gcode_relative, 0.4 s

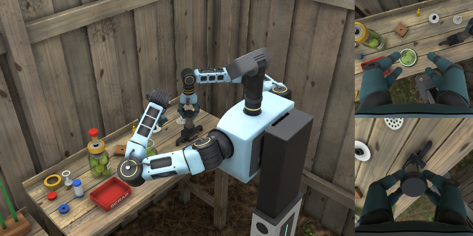R 519 -149 149, 0 0 -100, -81 -59 0, 30, tips 20 -23 130, 19 24 131, -19 23 131, -19 -24 131. L 460 155 288, 48 -16 -86, -30 -95 0, 51, tips 19 34 131, 19 -34 131, -19 -34 131, -19 33 131. Base. Camera -592 1031 1278, 58 -57 -58, -72 -70 -3

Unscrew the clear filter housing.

T1 G91 G1 X-0.1 Y-0.1 Z-1.8 A0.0 B0.0 C-11.8 S51.9
T1 M100 (thumb) -0.4 -19.5 2.5
T1 M100 (index) -0.5 22.7 4.0
T1 M100 (middle) -0.5 22.7 3.9
T1 M100 (ring) -0.5 -21.9 3.9
T2 G91 G1 X0.0 Y0.0 Z0.0 A0.0 B0.0 C0.0 S51.3
